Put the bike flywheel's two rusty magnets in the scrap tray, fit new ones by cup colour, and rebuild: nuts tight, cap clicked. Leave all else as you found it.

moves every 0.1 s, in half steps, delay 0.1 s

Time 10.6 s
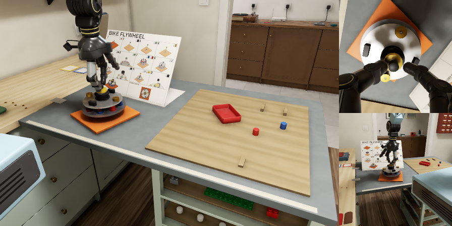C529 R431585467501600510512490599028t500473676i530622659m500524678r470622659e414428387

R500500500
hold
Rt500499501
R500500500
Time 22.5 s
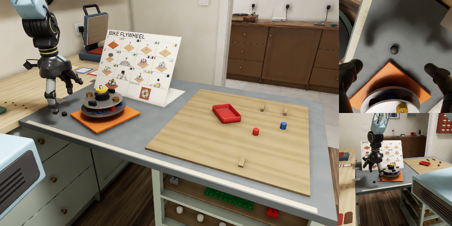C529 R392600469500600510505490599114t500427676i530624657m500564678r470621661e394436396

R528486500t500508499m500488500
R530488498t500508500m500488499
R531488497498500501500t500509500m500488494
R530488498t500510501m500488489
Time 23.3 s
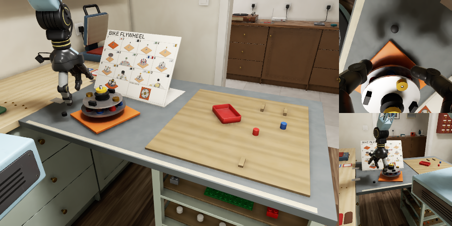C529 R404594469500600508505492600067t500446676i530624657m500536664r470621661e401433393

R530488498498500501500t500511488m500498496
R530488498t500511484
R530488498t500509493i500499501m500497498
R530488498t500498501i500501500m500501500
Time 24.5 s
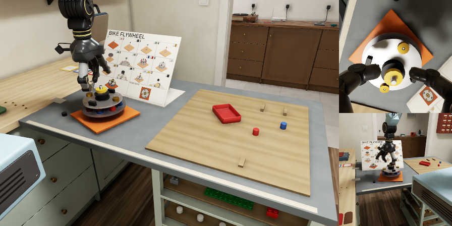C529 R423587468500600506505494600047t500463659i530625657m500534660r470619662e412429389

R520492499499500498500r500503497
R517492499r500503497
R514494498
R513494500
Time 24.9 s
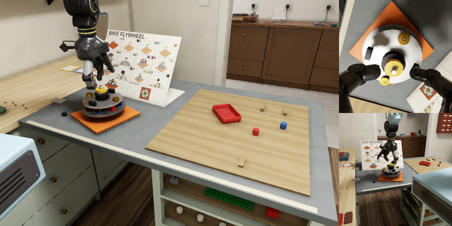C529 R428585467500600506505494600048t500463658i530625657m500534660r470617664e414429388

R511496501498500501500
R508496501r500506495
hold
hold
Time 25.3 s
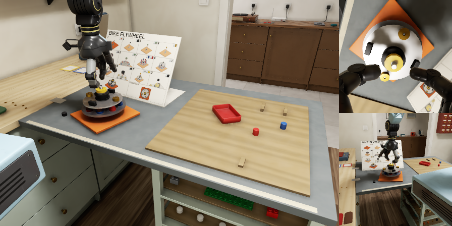C529 R430584467500600505505495600048t500463658i530625657m500534660r470616665e415429387

Rr500505496
Rr500505496
R500506500r500505496
R500524500r500504496
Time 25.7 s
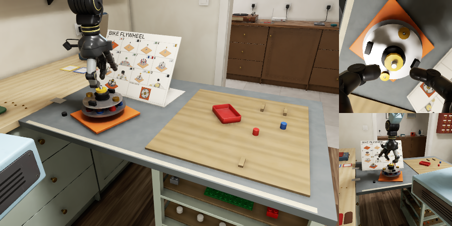C529 R430584467500600505505495600048t500463658i530625657m500534660r470620661e415429387

R500538500
R500542500
R500532500
R500516500
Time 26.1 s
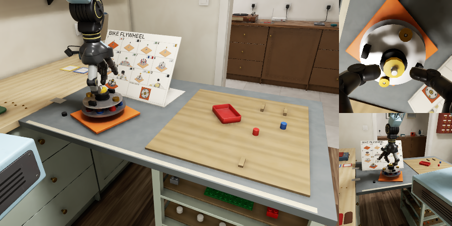C529 R430591467500600505505495600048t500463658i530625657m500534660r470624657e416432391

hold
hold
hold
hold
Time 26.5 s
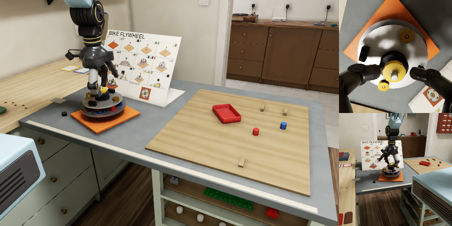C529 R430593467500600505505495600048t500463658i530625657m500534660r470624657e416433393

Rt500502500m500497501
Rt500506500m500494501
Rt500509500m500491500
Rt500510500m500489500
Rt500501500m500495500
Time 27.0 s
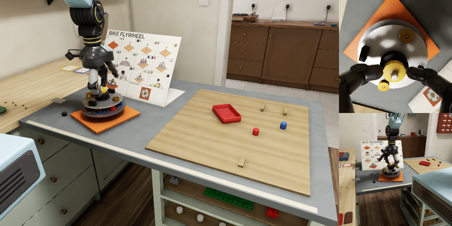C529 R430593467500600505505495600037t500468658i530625657m500528660r470624657e416433393

R500500500500498500500t500503498i500499501m500495497r500499501
Rt500510495i500495504m500484492r500495505
Rt500517492i500493506m500475486r500493506
Rt500518491i500493506m500473484r500493506
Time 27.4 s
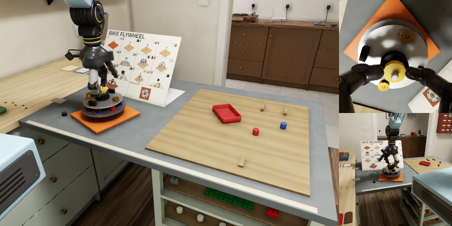C529 R430593467500600505504495600034t500469658i530622659m500526660r470623659e416433392

Rt500519492i500492506m500472485r500492506
Ri500492506r500492506
Ri500492506r500492506
R501498502502496499500i500492505r500492505
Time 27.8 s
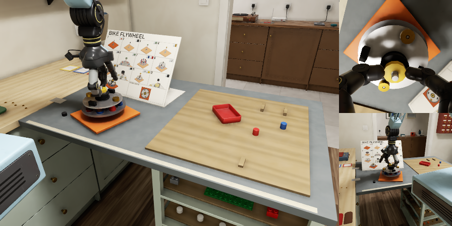C529 R430593467500600505504495600033t500470658i530613666m500526660r470613666e416433393

R501498502502480499500i500492505r500492505
R501498502500462500500
R501498502500450500500i500493504r500493504
R504498502500448500500
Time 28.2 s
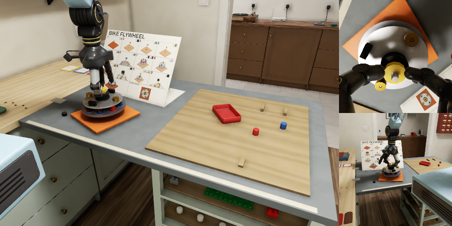C529 R430593467500600505486495599031t500470658i530605672m500525659r470605672e418433392

R505498503501448502500
R505500503501446502500t500518491i500496502r500497501
R505500503500446500500
R507498505500446500500r500497501
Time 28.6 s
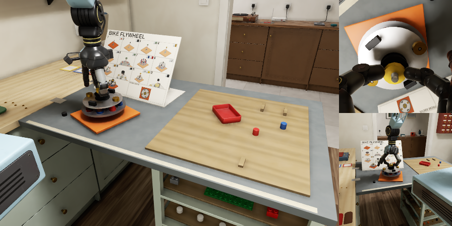C529 R429593466498600505450495586031t500470658i530599675m500524659r470599675e425433391

R505498506501446502500i500498501r500496501
R505498506501450502500
R505498506500470500500
hold
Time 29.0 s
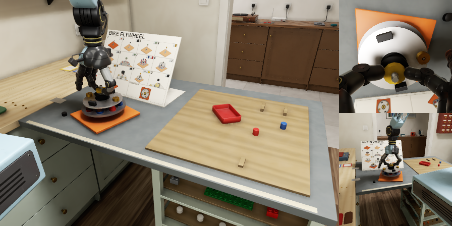C529 R430593466496600504423495563031t500470658i530597676m500524659r470595676e431434390

hold
R500500500
hold
R501500502
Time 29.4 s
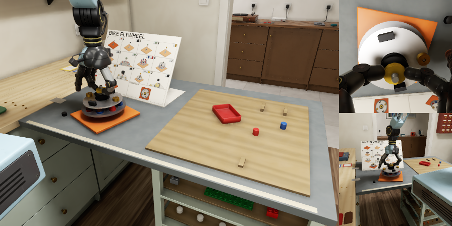C529 R430593466497600504422495562031t500471658i530597676m500524659r470594676e432434390

hold
R500500500
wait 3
Rt500517492i500499500m500475487
R502500506t500508497m500487495
R504498507500498500500t500499500i500501500m500499500
R504498507i500501500m500500501
